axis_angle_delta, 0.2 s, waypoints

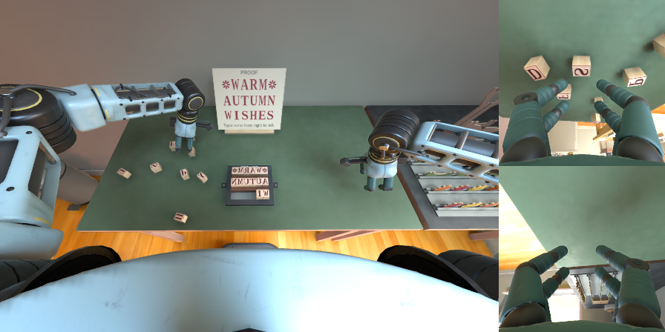R 342 -381 118, -4 -39 -92, 99 -12 1, 39, tips 18 -27 131, 19 27 131, -19 28 131, -19 -27 131. L 511 253 72, -8 38 -92, -99 -17 1, 40, tips 18 28 131, 19 -28 131, -19 -27 131, -19 27 131. Base. Head 0 60. Camera 121 -1 585, 50 0 -87, 0 -100 0

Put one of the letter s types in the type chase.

right position: 0.0 0.0 0.0; gripper: 3.9; thumb: 0.0 0.0 0.0; index: 0.0 0.1 0.0; middle: 0.0 0.0 0.0; ring: 0.0 0.0 0.0
left position: 0.2 0.1 -0.1; rotation: 0.40 -0.87 -0.29 0.5; gripper: 3.9; thumb: 0.0 0.0 0.0; index: 0.0 0.0 0.0; middle: 0.0 0.0 0.0; ring: 0.0 0.0 0.0
base: 0.0 0.0 0.0
head: 0.1 0.0
